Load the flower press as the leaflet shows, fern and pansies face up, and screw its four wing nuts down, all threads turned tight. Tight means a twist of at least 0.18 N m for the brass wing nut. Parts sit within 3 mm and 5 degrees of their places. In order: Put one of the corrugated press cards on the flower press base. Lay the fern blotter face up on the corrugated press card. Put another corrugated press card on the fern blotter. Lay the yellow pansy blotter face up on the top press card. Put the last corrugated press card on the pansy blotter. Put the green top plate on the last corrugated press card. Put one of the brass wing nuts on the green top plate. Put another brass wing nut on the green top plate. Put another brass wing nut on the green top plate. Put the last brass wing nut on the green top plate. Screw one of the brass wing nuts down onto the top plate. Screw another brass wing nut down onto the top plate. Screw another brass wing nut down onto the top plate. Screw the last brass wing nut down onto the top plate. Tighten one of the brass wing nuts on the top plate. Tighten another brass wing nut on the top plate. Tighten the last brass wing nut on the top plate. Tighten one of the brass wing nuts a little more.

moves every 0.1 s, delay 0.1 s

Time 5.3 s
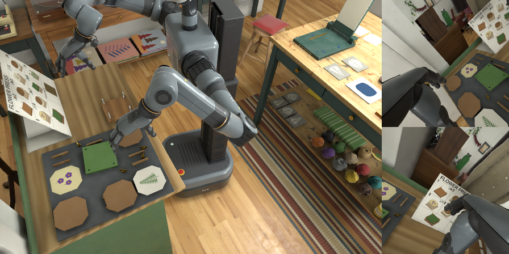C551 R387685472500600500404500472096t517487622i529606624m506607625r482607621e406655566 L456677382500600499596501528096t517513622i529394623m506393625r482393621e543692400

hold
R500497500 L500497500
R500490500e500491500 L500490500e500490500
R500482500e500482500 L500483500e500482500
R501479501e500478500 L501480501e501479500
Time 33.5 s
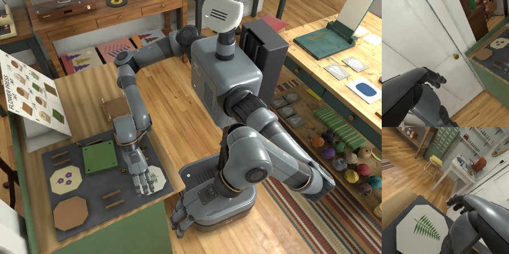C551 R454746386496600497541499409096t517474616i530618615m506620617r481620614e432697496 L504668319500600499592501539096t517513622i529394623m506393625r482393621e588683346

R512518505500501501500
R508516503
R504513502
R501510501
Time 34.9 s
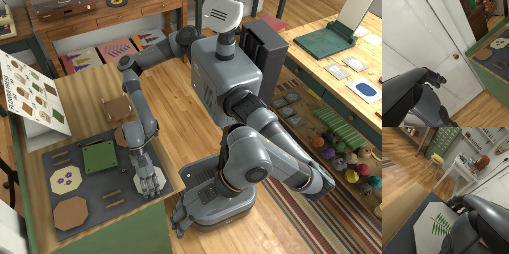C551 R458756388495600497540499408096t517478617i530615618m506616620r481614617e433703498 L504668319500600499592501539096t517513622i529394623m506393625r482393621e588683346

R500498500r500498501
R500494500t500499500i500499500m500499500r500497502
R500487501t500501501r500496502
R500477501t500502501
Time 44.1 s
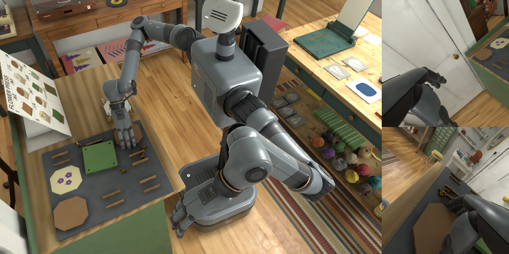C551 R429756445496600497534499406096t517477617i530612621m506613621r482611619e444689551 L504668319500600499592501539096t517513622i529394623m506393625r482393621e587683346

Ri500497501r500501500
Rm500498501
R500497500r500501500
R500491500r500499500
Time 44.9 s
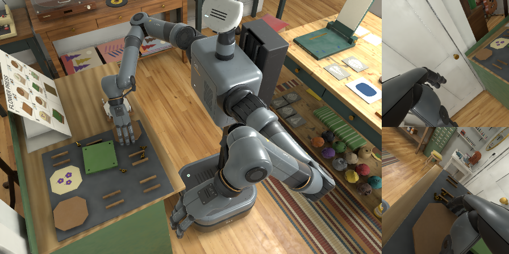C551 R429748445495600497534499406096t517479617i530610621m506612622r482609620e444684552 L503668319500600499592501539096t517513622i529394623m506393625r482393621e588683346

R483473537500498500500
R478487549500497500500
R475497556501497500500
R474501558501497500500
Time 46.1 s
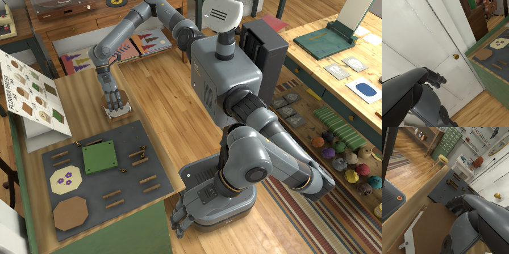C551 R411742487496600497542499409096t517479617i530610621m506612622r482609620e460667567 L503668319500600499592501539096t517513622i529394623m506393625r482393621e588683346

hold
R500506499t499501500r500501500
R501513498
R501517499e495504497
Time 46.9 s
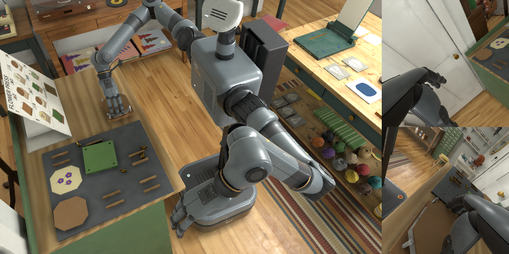C551 R411750486496600497542499409096t516478617i530610621m506612622r482610620e458670566 L504668319500600499592501539096t517513622i529394623m506393625r482393621e588683346

R500507500
R500504500
hold
hold
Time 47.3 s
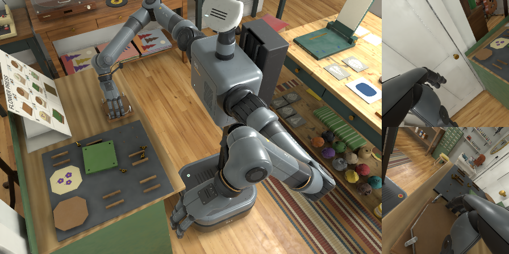C551 R411753486495600497542499409096t516478617i530610621m506612622r482609620e457672566 L504668319500600499592501539096t517513622i529394623m506393625r482393621e588683346

hold
Rt501501500i500499501
Rt500499500i500500501
Ri500501499m500501499r500501499
Rt499497499i500501498m500502498r500502499
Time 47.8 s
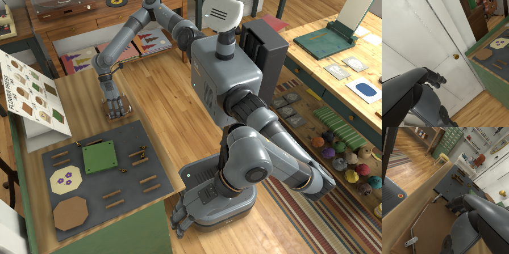C551 R411753486495600497541499409096t516477617i530611621m506612622r482609620e457672566 L504668319500600499592501539096t517513622i529394623m506393625r482393621e588683346

Rt500497499i500502498m500503498r500503498
Rt500497498i500503498m500503498r500503498
Ri501506497m500506497r499508495
Rt501500500i501505497
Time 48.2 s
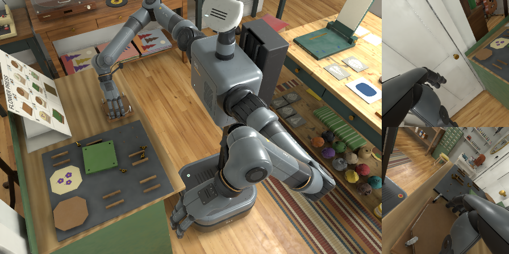C551 R411753486495600497541499409096t516474616i530613619m506615620r481612617e457672566 L504668319500600499592501539096t517513622i529394623m506393625r482393621e588683346

Rm500504498
Rt501501500i500502498
R500496500i500501499
R500488500t500499499
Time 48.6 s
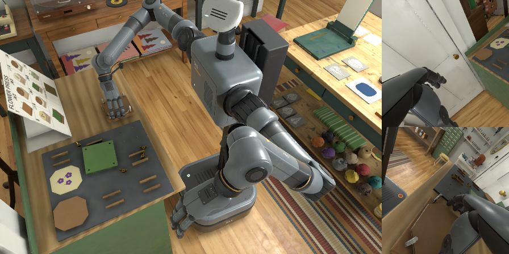C551 R411753486495600497541499409096t517475616i530618616m506619617r481619614e457672566 L504668319500600499592501539096t517513622i529394623m506393625r482393621e588683346

R500478500
R501469500499499500500
R501465500
R500466500500500500500
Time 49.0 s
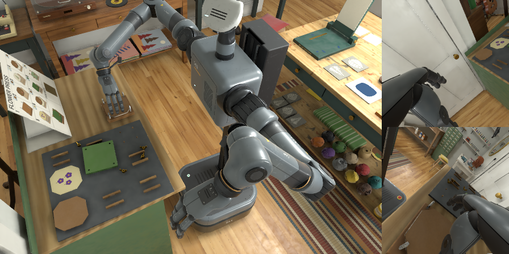C551 R411743486495600496542498409096t517475616i530618616m506619617r481619614e459668567 L504668319500600499592501539096t517513622i529394623m506393625r482393621e588683346

R500476500
R500489500
hold
hold
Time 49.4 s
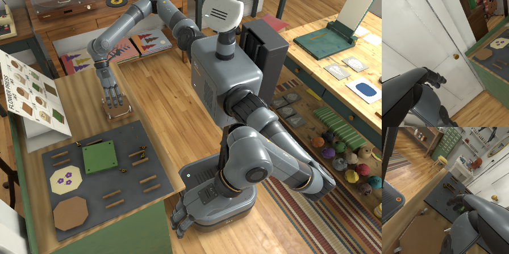C551 R411734486495600497542499409096t517475616i530618616m506619617r481619614e461664567 L504668319500600499592501539096t517513622i529394623m506393625r482393621e588683346

hold
Lt505497501i500498499m500499500
Lt534477502i501491496m500492499r500497499
Lt557446490i503475485m500480496r499488495
Lt555420470i504466476m500466486r498476488
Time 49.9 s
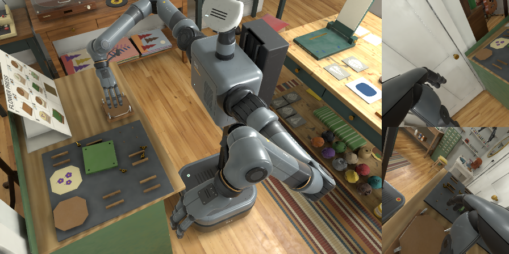C551 R411735486495600497542499409096t517475616i530618616m506619617r481619614e461664567 L504668319500600499592501539096t526508624i529393623m506391625r482393621e588683346

Lt519410454i503471477m500468484r497473484
Lt489431460i502484484m500479486r497476482
Li501493492m500490491r498485487
Lt485488495i500500499m500497497r499493493
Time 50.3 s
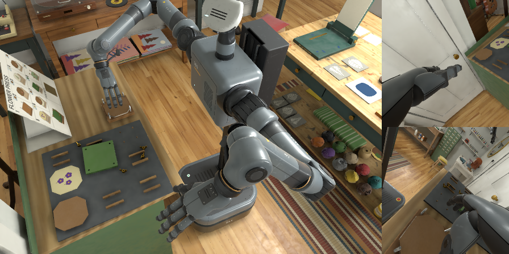C551 R411735486495600497542499409096t517475616i530618616m506619617r481619614e461664567 L504668319500600499592501539039t576413582i533360600m506355609r479364605e588683346

Lt494502506i499506507m500522514r501507506
Lt491511513i498517515m500579514r505549522
Lt484517516i497522517m500605476r509594502
Lt477517512i497524515m500582448r508594456
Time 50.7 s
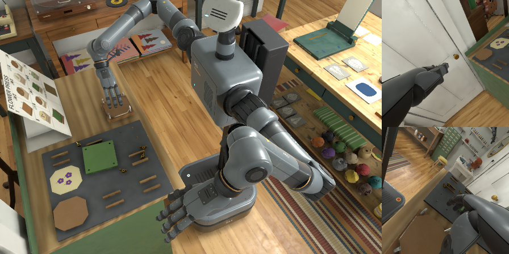C551 R411735486495600497542499409096t517475616i530618616m506619617r481619614e461664567 L504668319500600499592501539016t560404582i532365605m506379622r480370609e588683346

Lt482512507m500535448r504559443
Lt489505501
Lt496504502i500504502
Lt498503502m500499494r500499494
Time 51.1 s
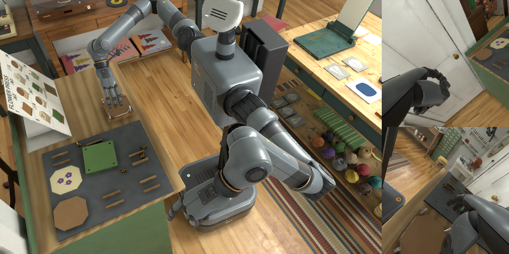C551 R411735486495600496542499409096t517475616i530618616m506619617r481619614e461664567 L504668319500600499592501539000t538420594i530388619m506460570r487464566e588683346

Rt505502501i500502499m500501500
Rt534524505i501508495m500506499r500502499 Lt499501500
Rt560559495i502514491m500515496r499507497 Lm500500499
Rt558590475i502519486m500524491r498518490
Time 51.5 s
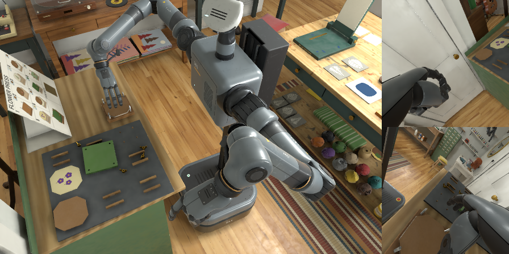C551 R411735486495600497542499409096t526479618i531621614m506621617r481619613e461664567 L504668319500600499592501539000t536423595i530390620m506459565r487463560e588683346

Rt518602456i501512490m500527486r498520488
Rt485578461i501509492m500518488r498515489
Rt475543477i501506494r499507493
Rt487512494i500503497m500499500
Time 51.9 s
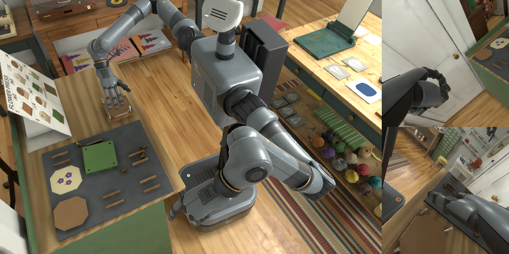C551 R411735486495600497542499409042t578587581i533638601m506652603r479640602e461664567 L504668319500600499592501539000t536423595i530390621m506459565r487463560e588683346

Rt494498505i499494506m500476516r501492507
Rt492490514i498483515m500422516r505447522
Rt483484517i497479517m500394479r509404498
Rt475482513i497477515m500417443r507408458
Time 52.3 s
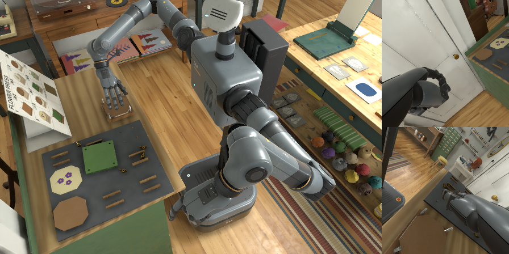C551 R411735486495600497542499409024t562598578i533638602m506638615r479638603e461664567 L504668319500600499592501539000t536423595i530390621m506459565r487463560e588683346

Rt481488507i498484509r504446443
Rt489493502i499490505
Rt497496501m500500492r500499486
Rt498498500i500498501r500500494
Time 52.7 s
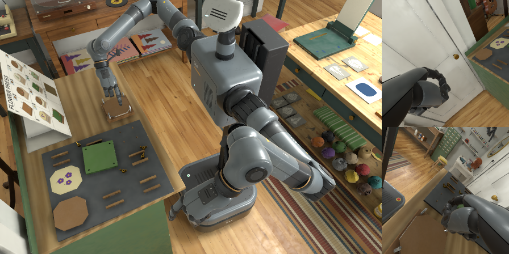C551 R411735486495600496542499409000t538580594i530612620m506540567r487537566e461664567 L504668319500600499592501539000t536423595i530390621m506459565r487463560e588683346

Rt498498501r500501496 Le496502498
Le492509496
Rr500500499 Le487513494
Le486513494
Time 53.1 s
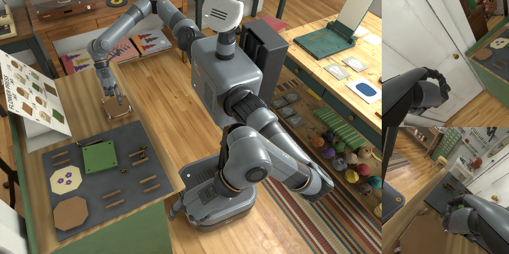C551 R411735486495600496542499409000t535577594i530610621m506540565r487538560e461664567 L504668319500600499592501539000t536423595i530390621m506459565r487463560e586685346

Le485513494
R499500499 L497501501500501500500e484514494
R496500495500501500500 L490506504500503500500e486510495
R493500491501502500500 L481512507500505499500e492504497
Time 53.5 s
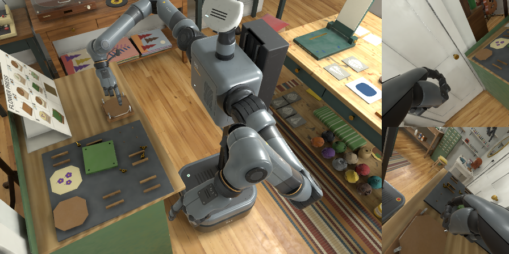C551 R411735486495600497542499409000t535577594i530610621m506540565r487537560e461664567 L503668319499600499592501539000t536423595i530390621m506459565r487463560e580691343

R489501486501503499500 L469520512500508499500
R485501481501504500500 L459525516500512499500
R481502475501505500500 L451530518500514499500
R477501470501506500500e477516481 L446533519501515499500
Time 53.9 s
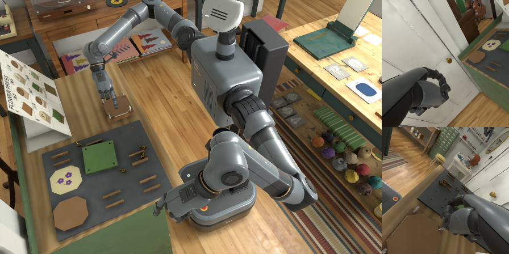C551 R407735480496600498538500408000t535577594i530610621m506540565r487537560e456669564 L491676323501600499596499527000t536423595i530390621m506459565r487463560e577691342

R474502467501507500500 L445535520501515500500
R474502466502507500500 L446534520500515500500
R477502468502507500500 L451531519500514500500
R478501471501506500500 L455528517501512500500
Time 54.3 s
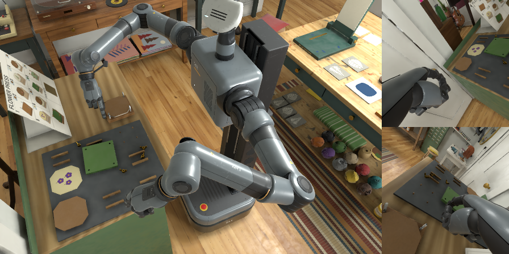C551 R396736467497600501529502404000t535577594i530610621m506540565r487537560e445677555 L468690332504600499600496505000t536423595i530390621m506459565r487463560e570682338

R478501472501506500500e491507486 L457527516501512501500e467500491
R478502471501506500500e482508471 L455527516500512501500e458523492
R476502469502506500500 L451530517500513501500
R475502466502507500500 L448532519500514500500
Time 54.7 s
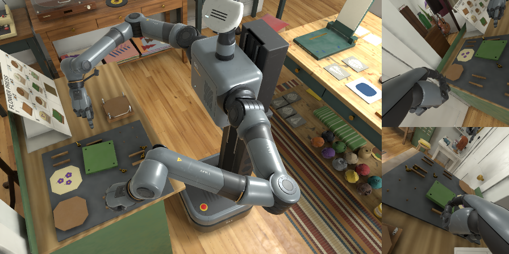C551 R387736455497600503520504402000t535577594i530610621m506540565r487537560e437682543 L449702339505600499599495487000t536423595i530390621m506459565r487463560e556680334

R474502466501507500500 L446534521500515500500
R473502466501507500500 L444534522499516500500
R473502465501507500500 L444534522499516500500
R473502464502508500500 L445534522499515500500
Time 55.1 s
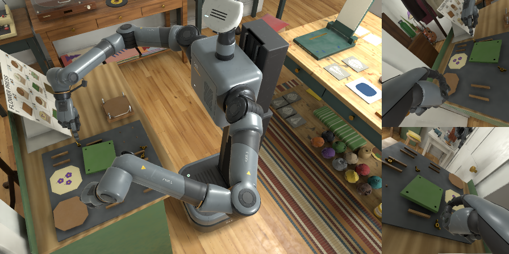C551 R375737440499600506510506401000t535577594i530610621m506540565r487537560e430685525 L427716347506600498594494466000t536423595i530390621m506459565r487463560e532692336

R475504467502507500500 L445535521499515500500
R479509472501506500500 L445535521499516500500
R484514480500505501500 L450534519499514500500
R490517489 L462534516499511500500
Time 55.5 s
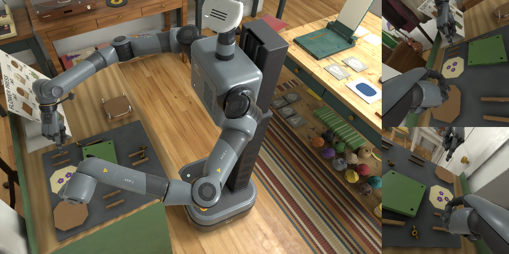C551 R366739427501600509501509400000t535577594i530610621m506540565r487537560e428685504 L406729354507600496585492449000t536423595i530390621m506459565r487463560e506696347

R496517497 L476532511500507500500
R500513500 L489525505500503501500
R501509500 L497518501
R501504499 L500509499
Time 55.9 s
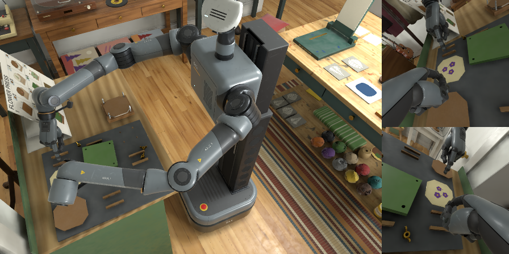C551 R362747423500600508498508400000t535577594i530610621m506540565r487537560e429688497 L392744361507600495577491437000t536423595i530390621m506459565r487463560e493697358

L501502499
R500500500
L500500500
R500500501 L500500501
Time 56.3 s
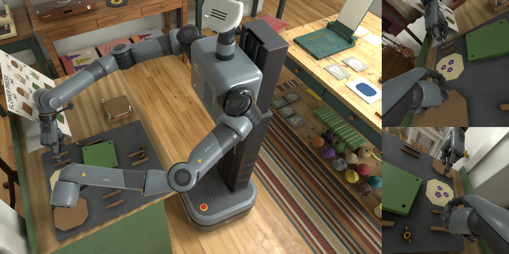C551 R362748423500600508498508400000t535577594i530610621m506540565r487537560e429688497 L392746360507600495577491437000t536423595i530390621m506459565r487463560e493698359

R500502500 L499502500
R501508499 L497509499
R502513498e500501496 L496514499
R502514498e500502495 L497514500
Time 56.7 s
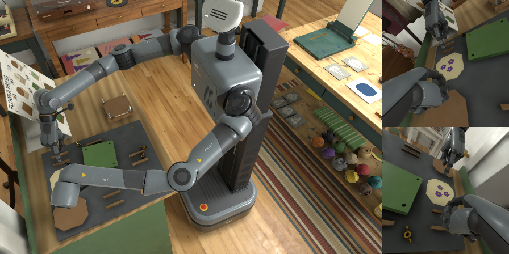C551 R362749423500600508498508400000t535577594i530610621m506540565r487537560e429689496 L391748360507600495577491437000t536423595i530390621m506459565r487463560e492698360

R501511498 L499511501
R501509499 L500508501
R500505499 L500506500
R500503499 L500504500
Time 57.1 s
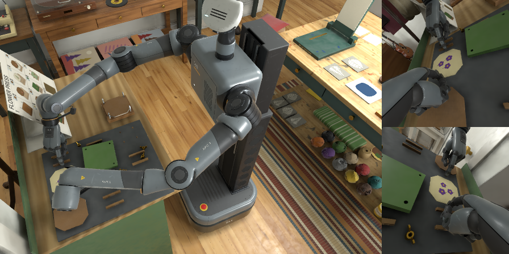C551 R363754422500600508498508400000t535577594i530610621m506540565r487537560e430690495 L390753360507600495577491437000t536423595i530390621m506459565r487463560e491699362

R500502500 L500503501
hold
hold
Ri500499500
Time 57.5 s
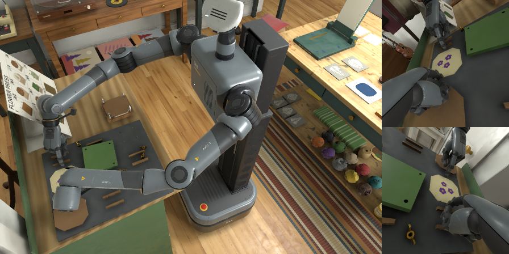C551 R363755422500600508498508400000t535577594i530610621m506540565r487537560e430690494 L390754360506600495577492437000t536423595i530390621m506459565r487463560e491700362

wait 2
R501500499 L500500501
R501500497 L499500503
R502501496 L498500504
R502500496 L498500504
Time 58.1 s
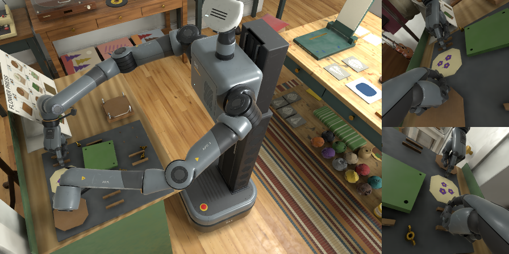C551 R363755421500600508498508400000t535577594i529610620m506540565r487537560e430690494 L390754361506600495577492437000t536423595i530390620m506459565r487463560e491700362

R502500496 L498500504
R502501496 L498500504
R502501497 L499501503
R501500498 L500500502
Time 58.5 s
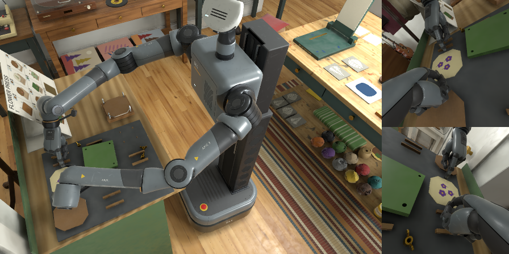C551 R364755420500600508497508400000t535577594i529607621m506540565r487537560e430690493 L389754362506600495577492437000t536423595i529393622m506459565r487463560e490700363

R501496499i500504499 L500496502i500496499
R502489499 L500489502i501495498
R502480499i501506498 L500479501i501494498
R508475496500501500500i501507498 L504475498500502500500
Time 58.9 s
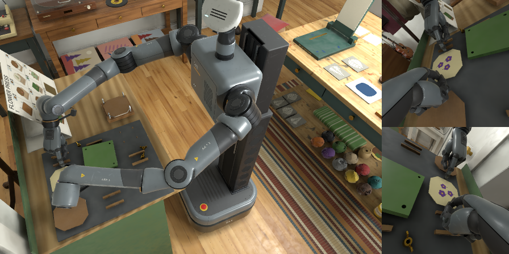C551 R364753420500600509497509400000t535577594i529606622m506540565r487537560e430690494 L389752362507600494577491437000t536423595i529393622m506459565r487463560e490699362

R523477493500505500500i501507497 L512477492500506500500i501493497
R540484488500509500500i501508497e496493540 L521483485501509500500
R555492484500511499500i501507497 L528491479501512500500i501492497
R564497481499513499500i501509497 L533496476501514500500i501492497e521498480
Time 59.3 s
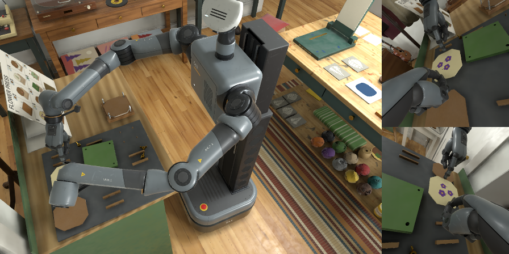C551 R372745418500600509490509401000t535577594i529607622m506540565r487537560e428687505 L394744358507600494573491432000t536423595i529393622m506459565r487463560e494697357

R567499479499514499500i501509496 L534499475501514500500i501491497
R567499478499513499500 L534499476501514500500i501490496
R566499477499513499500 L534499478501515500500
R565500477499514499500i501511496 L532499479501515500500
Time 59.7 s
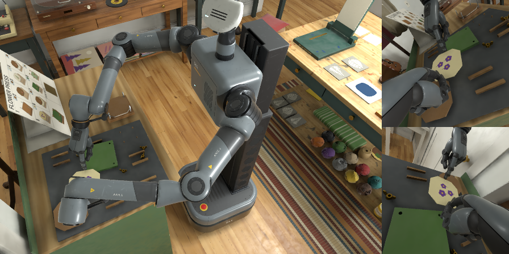C551 R399744410502600509471509405000t535577594i529607622m506540565r487537560e429686515 L408743347505600492558491419000t536423595i529392622m506459565r487463560e503697349

R563500478499514500500i501511496 L529500481501515500500i501490495
R555500479499512500500i501512495 L525501485501514500500
R543503483499509500500 L521504489501510500500i501488495
R529506487499505499500 L516507493501506500500i501488495
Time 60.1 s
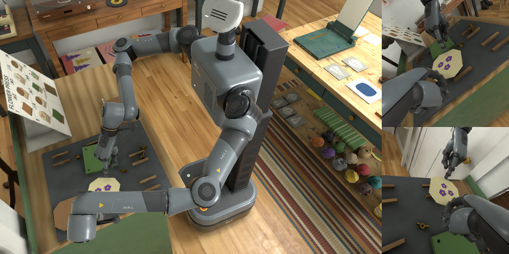C551 R424745401504600508452509413000t535577594i529608622m506540565r487537560e429691510 L421743338503600491540491409000t536423595i529393621m506459565r487463560e510697345

R515509492i501512494 L509510497i501487495
R506510496499500500500i501513494 L504510502
R502506498 L501506504i501487494
Ri502514494
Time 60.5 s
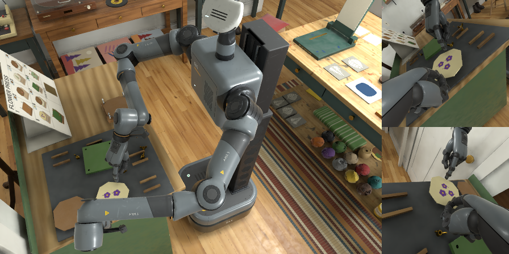C551 R432749398505600508448509415000t535577594i529607621m506540565r487537560e430695506 L426747335503600492536491407000t536423595i529391621m506459565r487463560e513698344

hold
hold
Li502487494
R499499497i502514494 L499502504i502486494
R500502497500500501500e499496497 L500506504
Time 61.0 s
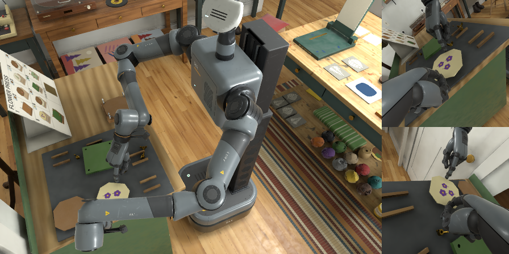C551 R432749399505600508448509415000t535577594i529608621m506540565r487537560e430695506 L426748335503600491536491407000t536423595i529392621m506459565r487463560e513699344

R500505497i502515493e500498495 L500508504502501501500i502486493
R500504497500500501500e501502495 L500508504i502486493
R500502497500499501500i502516492 L500506504
Li502485493
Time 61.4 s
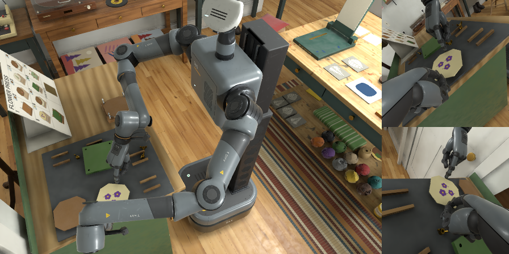C551 R432751399504599510447510416000t535577594i529608621m506540565r487537560e430695505 L426751335502600492536492407000t536423595i529392621m506459565r487463560e513700345

hold
Ri502516492
Li502485492
R501498497 L499499504
R501498500i502517492 L499499501
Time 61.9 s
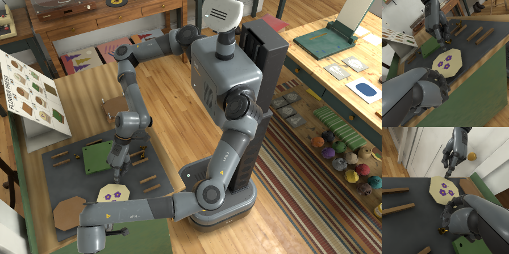C551 R432752399503599510448510415000t535577594i529609621m506540565r487537560e430695505 L426751335502600492536492407000t536423595i529391621m506459565r487463560e513700345

R501498503 L499499499
R501497504 L499498497
R500496505 L499497496
R500496506i501508495 L499497495i501488494
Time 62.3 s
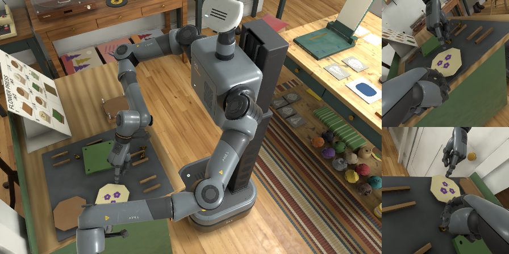C551 R433752400503599510448510415000t535577594i530616619m506540565r487537560e430695507 L426751333502600493536492407000t536423595i530386618m506459565r487463560e512699345

R501496506 L499497495i501490495
R501497505i500503498 L499497496i501494497
R500496504i500503497 L499494497i500498499
R500493502i500502498 L499486499
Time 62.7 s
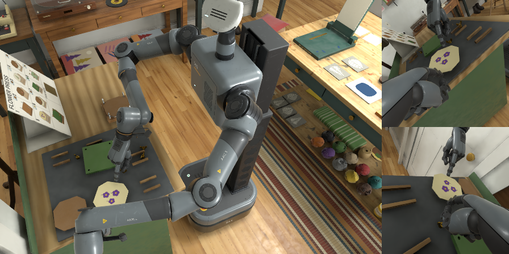C551 R433750403503600509448509415000t535577594i531622615m506540565r487537560e430695509 L425750331502600493536493407000t536423595i531375613m506459565r487463560e510698346

R500489501i499492504 L501476499500499500500i499508505
R500486500i499487507 L504466500500497500500i499510506
R500482500 L507466500500491501500i499511506
R500476501 L507479499500481501500e529496486
